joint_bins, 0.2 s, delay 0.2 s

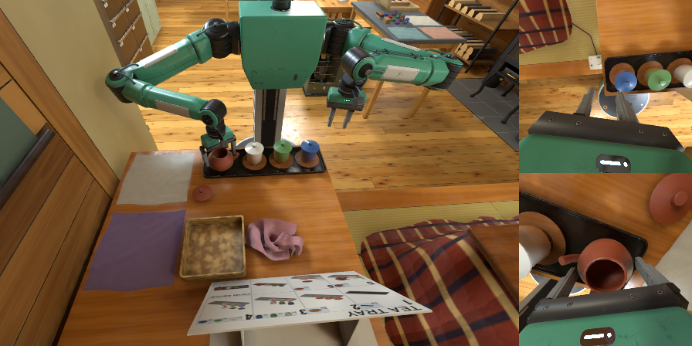R joints 65 61 -77 127 -105 89 -145, 440 -264 51, 0 1 -100, 50 -87 -1, 110. L joints 89 43 -76 121 96 -102 64, 468 160 219, -1 0 -100, -26 -97 0, 40. Torso joints 523. Base. Camera 1104 -180 725, -64 7 -76, 8 100 2

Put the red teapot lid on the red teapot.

134 128 133 130 136 134 129 255 128 128 128 128 128 128 128 94 128 128 128 128
